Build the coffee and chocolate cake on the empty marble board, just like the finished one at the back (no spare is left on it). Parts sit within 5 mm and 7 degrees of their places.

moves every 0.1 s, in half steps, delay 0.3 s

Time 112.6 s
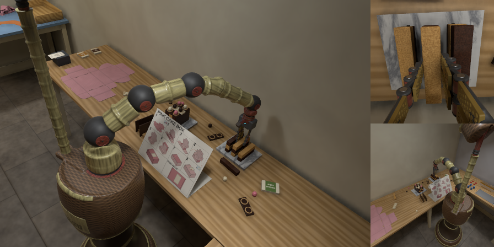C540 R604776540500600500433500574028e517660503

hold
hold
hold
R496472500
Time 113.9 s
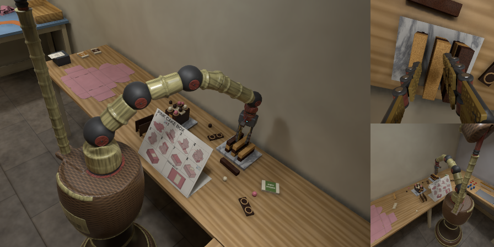C540 R602765533500600500414500552037e513649498

R477510450499440502500
R480520449500440500503
R480530449500442500500
R477532450500442500500
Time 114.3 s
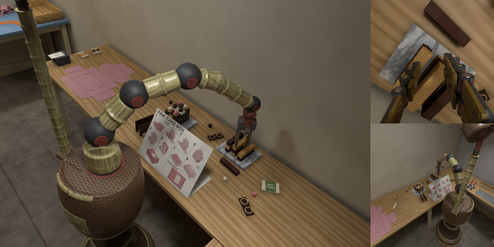C540 R598766522500600501400500507041e511643492

R479534451500442500500
R478540456500446500500
R483538463500456500500
R487532475498470499500
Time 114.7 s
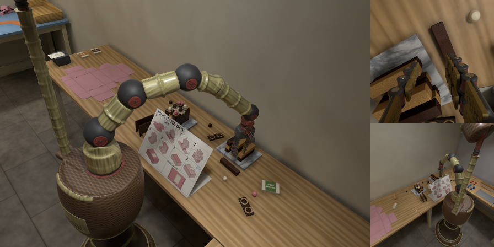C540 R594771512500600500406500467044e511642488

R493516489498484499500
hold
hold
R497496498
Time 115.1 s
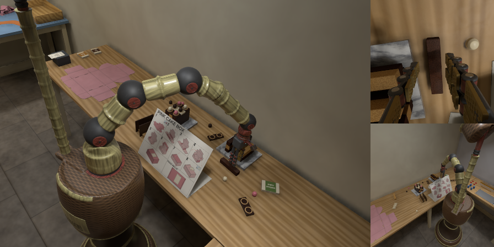C540 R591780505500600500421500439044e512644485

R497496498
hold
R494498501
R485510512
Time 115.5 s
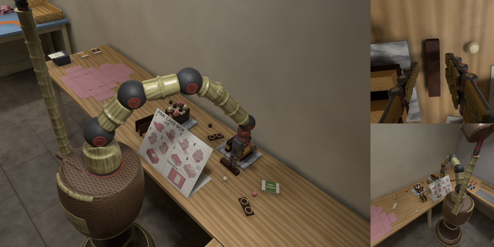C540 R591780504500600500422500437044e512644485

R475524524
R471542527
R476552523
R485550512
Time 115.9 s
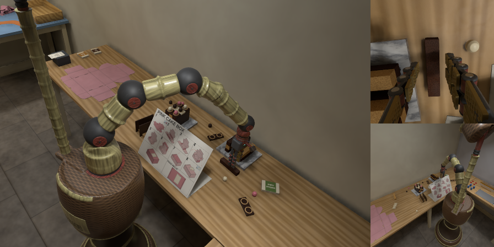C540 R590782506500600500422500437044e512644485

R495534504
R497516498
hold
hold
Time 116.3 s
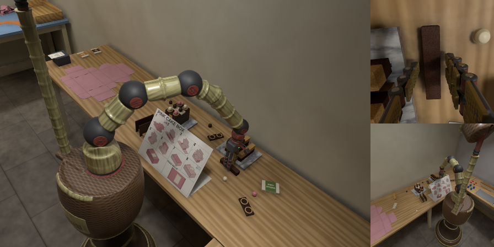C540 R586792510500600499422499437044e513649489

R497494501500500500483
hold
hold
hold
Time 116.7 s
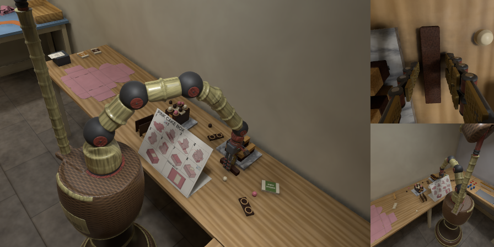C540 R586794510500600500422500437044e513651489

hold
hold
hold
hold
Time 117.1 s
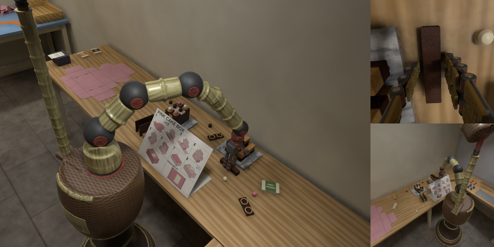C540 R586794510500600500422500437040e514651489

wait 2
R497470501
R499440502501502498500
R506404506501512498500
R507390507500524500500
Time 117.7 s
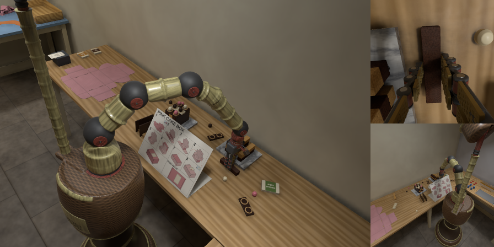C540 R586794510500600500422500437028e514651489

R518384513500538500500
R522394518499548502500
R527424524499556502500
R531456526500560500500
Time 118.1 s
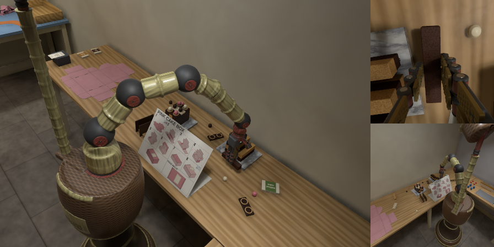C540 R587778511501600500418501443028e509641488

R531484526500564500500
R531492526500564500500
R529496525500564500500
R529496525501564498500
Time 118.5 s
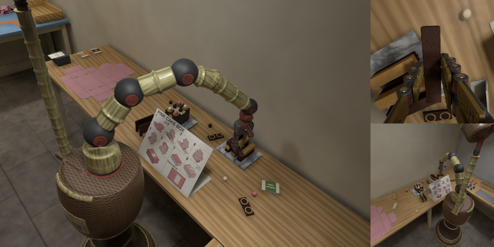C540 R592763515500600500403500477028e507637489

R529496525501566498500
R529500525500564500500
R529506525500562500500
R527510524501560498500
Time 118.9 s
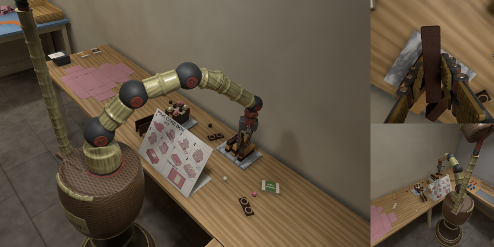C540 R599763521500600500402500522028e511643491

R520512520501550498500
R513510513499534497500
R506504506498518499500
hold
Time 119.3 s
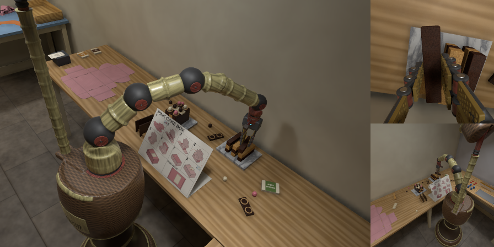C540 R606764526500600500421499562028e515650494

hold
hold
hold
R508508510
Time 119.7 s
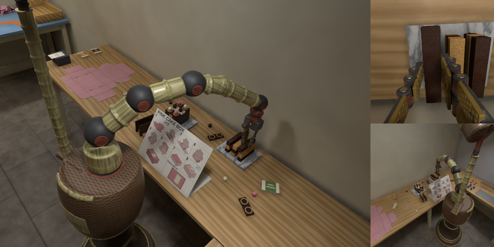C540 R608766528500600500433500574028e517654496

R518520521
R519534522
R514536516
R506530506501502498500
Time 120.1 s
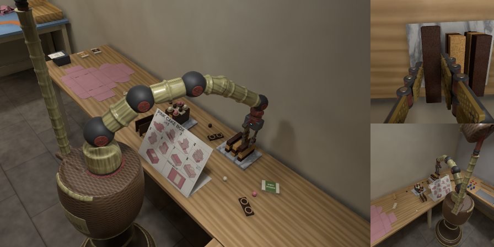C540 R609767529500600500432500574028e517655496

R499518502501502498504
R497508498501500498500
R496500500
hold
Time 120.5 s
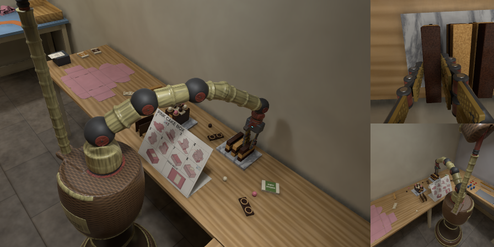C540 R613775532500600500433500574028e521664498

hold
hold
hold
R497470498
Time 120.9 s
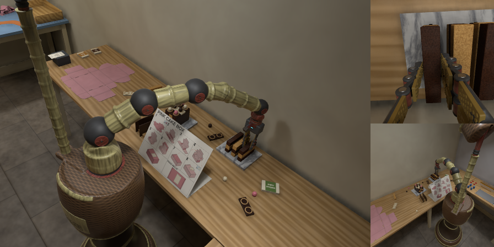C540 R612776532500600500433500574032e521665498

R496446500500500500516
R494446501
R490472505500500500529
R487494509
R487498513500500500529
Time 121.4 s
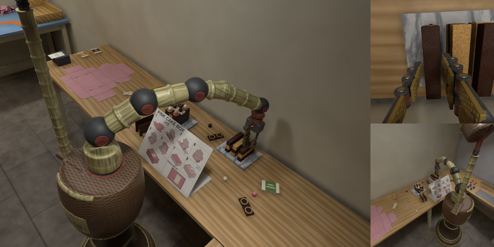C540 R613771532500600500433500574035e520662498

R483500513
R483498513500500500527
R483496513
R484496514500500500525
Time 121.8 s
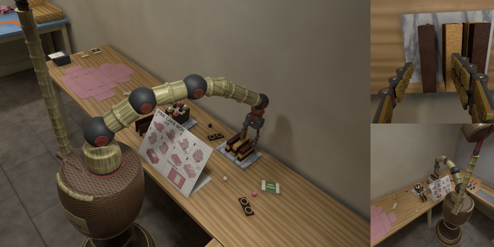C540 R611768534500600500433500574068e519660499

R483498515
R483500515500500500526
R483498513
R484498511501500498517
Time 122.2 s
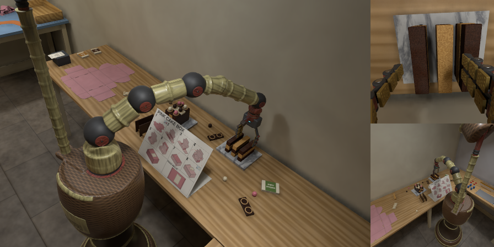C540 R608769536500600500433500574096e518658500

R487498509
R490498508
hold
R494498501
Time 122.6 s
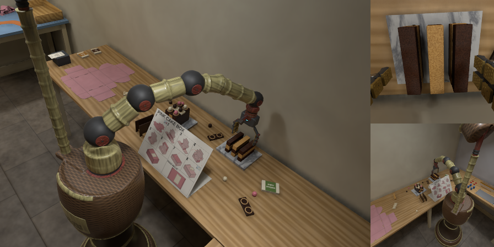C540 R605769540500600500433500574130e516657502

hold
hold
hold
R497504498
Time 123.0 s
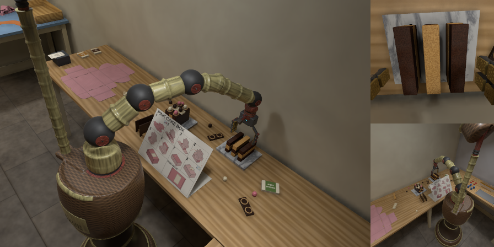C540 R605770541501600500433500574132e516656502

R498512499
R497520501
R497518501
R496518500
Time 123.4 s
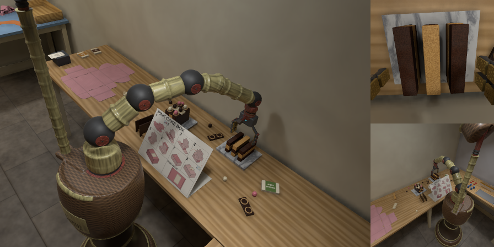C540 R605771541501600500433500574132e516657502

R497516498500500500500
R498518499
R498520499
R497528501
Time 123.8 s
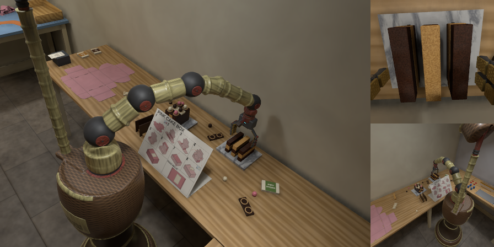C540 R605775541500600500433500574132e517659503

R496536500
R496542500
R496544500
R496542500
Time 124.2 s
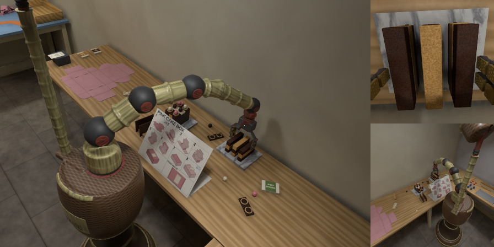C540 R605780541500600500433500574132e518663503

R496534500
R497520498
hold
hold
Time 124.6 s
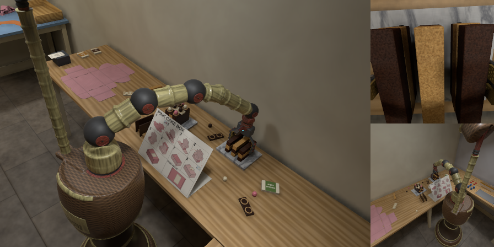C540 R605790541500600500433500574132e519669504

R496494500500500500460
R496496500500500500460
R496496500500500500460
hold
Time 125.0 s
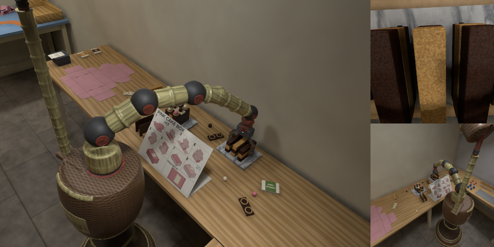C540 R605792541500600500433500574132e520671504

hold
R498496499500500500460
R498496499500500500460
R497496498500500500466
R496496500
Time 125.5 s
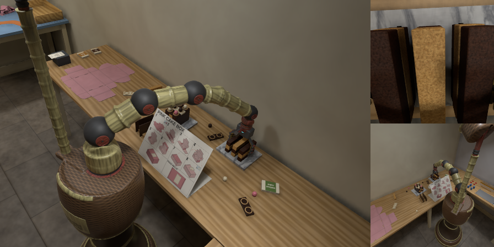C540 R605792541500600500433500574125e520671504

hold
hold
hold
hold
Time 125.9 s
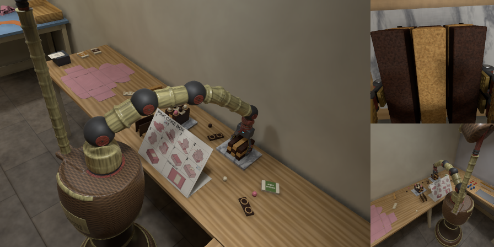C540 R605792541500600500433500574093e520671504

hold
R497496498501500498509
hold
hold
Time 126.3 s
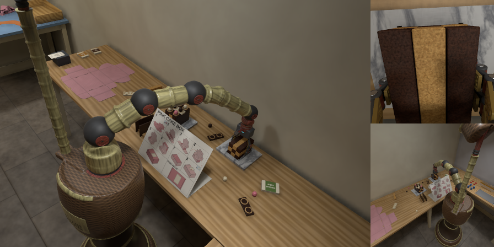C540 R605792541500600500433500574084e520671504

hold
hold
hold
hold
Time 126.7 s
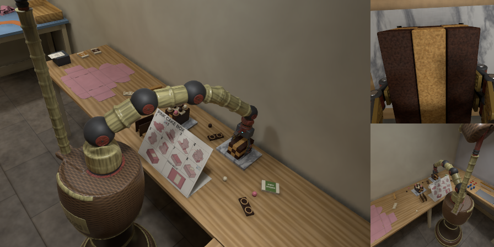C540 R605792541500600500433500574084e520671504

hold
R497470501
R497442501
R498410499500500500500
R494396498
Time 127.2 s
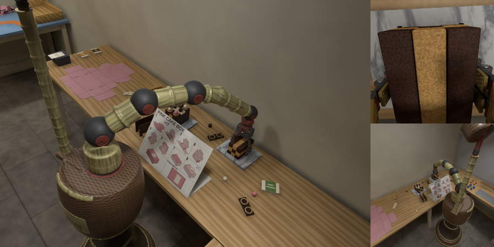C540 R605792541500600500433500574093e520671504

R487388506
R475396517500500500493
R447428535
R420458551499502502487
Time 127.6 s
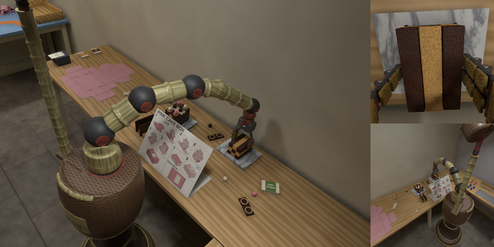C540 R605778541500600500433500574093e517661503

R403480559
R402482561500502500481
R400486557500502500500
R397484553500502500486
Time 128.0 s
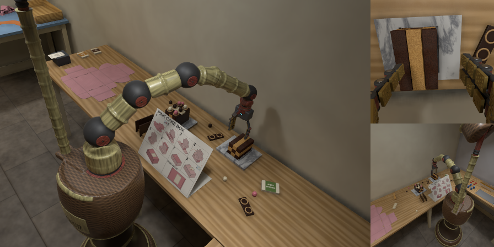C540 R595763547500600500433500574093e509648505

R397484551501502503500
R396484548501502503493
R394484544
R393484541500502500492
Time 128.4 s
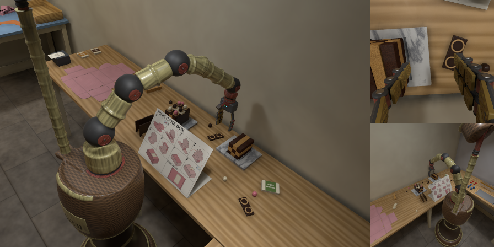C540 R578761558501600500434501575073e498637510

R393484539
R392484536501502503491
R390484532501502503500
R391484530502504501491
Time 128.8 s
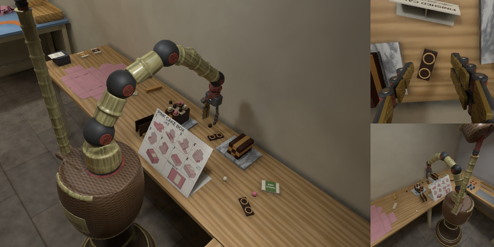C540 R555758569501600500435500576060e486629514

R389486526
R388486524499502502492
R387490518499502502500
R386494515499502502491
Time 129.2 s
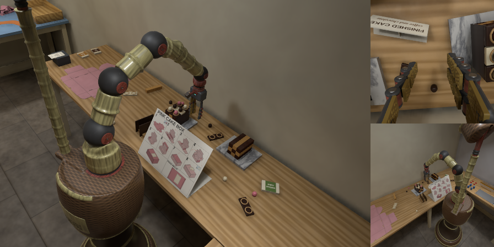C540 R533756576501600500437500577048e474622516

R387498511501502503500
R388498509501502503491
R389504503
R390508501502502501496
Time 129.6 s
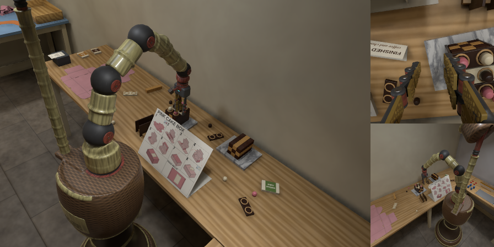C540 R510754580501600500438501578037e462616516

R388514498
R387516495499502502500
R389514491499502502500
R392514488501502503500
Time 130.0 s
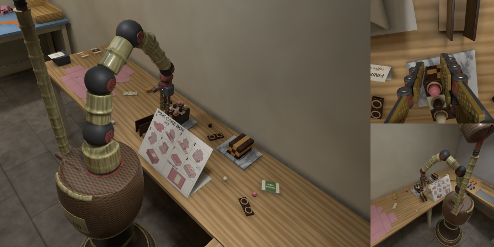C540 R487756582501600500439500579026e451613516

R395514486501502503500
R401514485501502503500
R420510487
R443506490
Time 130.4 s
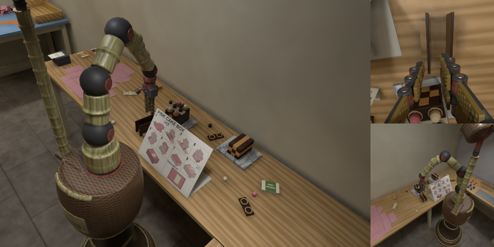C540 R465759581501600500440501580026e441611516

R471500493
hold
hold
R502496497500502500500
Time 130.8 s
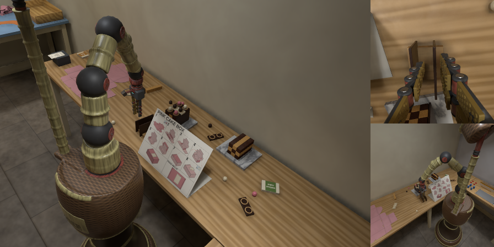C540 R448762579501600500441500581026e434611516

hold
R499498497
hold
hold
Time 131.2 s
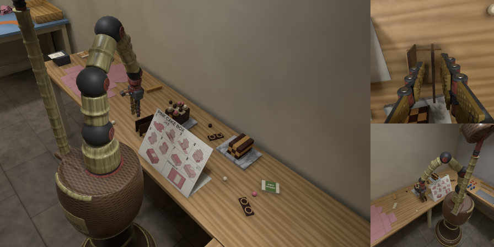C540 R446762579500600500441500581026e433611515

hold
R505496496
R505498496
hold
hold
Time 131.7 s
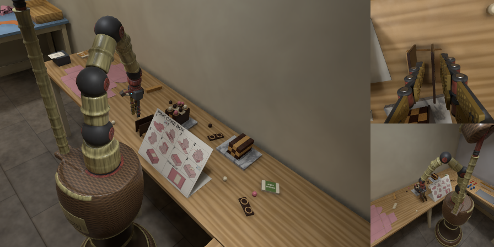C540 R446762579500600500441500581026e433611516

hold
R514510509
R526528519
R533548523
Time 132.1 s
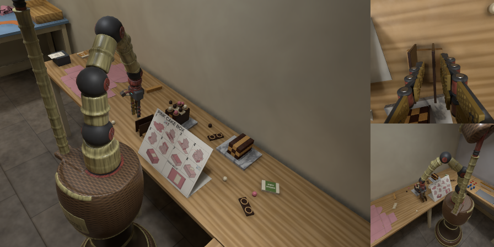C540 R447763579500600500441500581026e433611516

R528556520
R515550510
R504536500
R499516494
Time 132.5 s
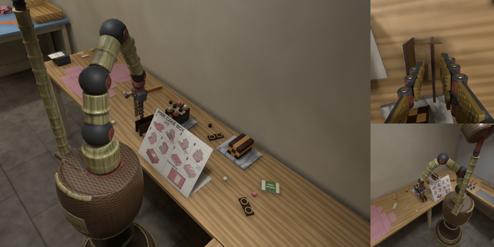C540 R452770583500600499441500581026e436615521

R499502494
hold
R501496498502500501474
hold
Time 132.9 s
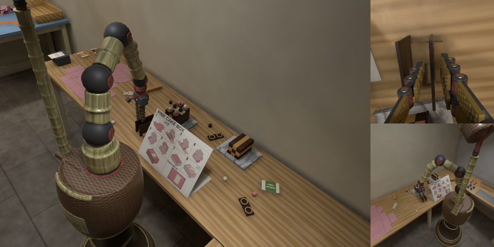C540 R453777584500600500441500581026e438620527

hold
hold
hold
hold
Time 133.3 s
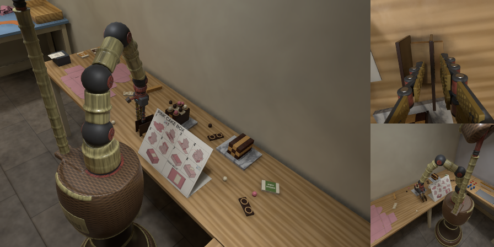C540 R453777584500600500441500581026e439620526

hold
hold
hold
hold
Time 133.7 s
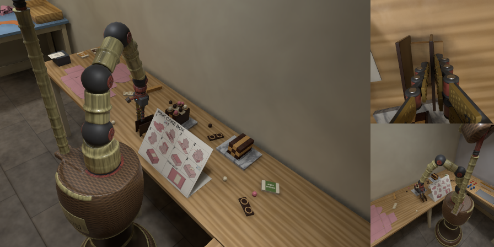C540 R453776584500600500441500581006e438620526

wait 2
R501470498
R503442499
R515410502
R528396501498500499500
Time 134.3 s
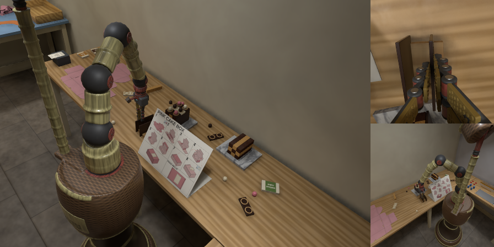C540 R453776584500600500441500581005e438620526

R545390507
R555392511497500498500
R561396512
R566402511498498496500
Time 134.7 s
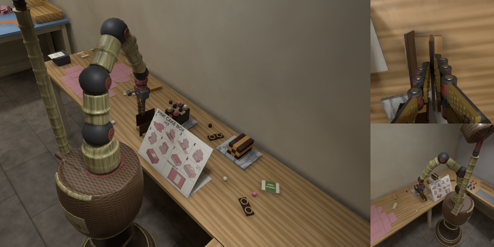C540 R455762584500600501441500581005e438612518

R583428510
R602458510498498496500
R615482509498498496500
R619494507497496493500
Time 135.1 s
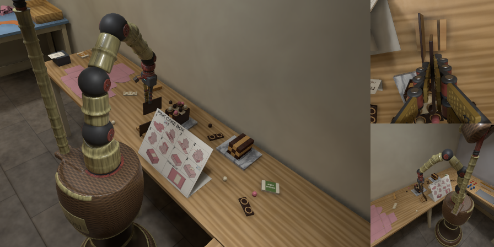C540 R465744587501600499441501581005e439606510

R620496501
R617496494499496494500
R618496490499496494500
R617498484497496493500
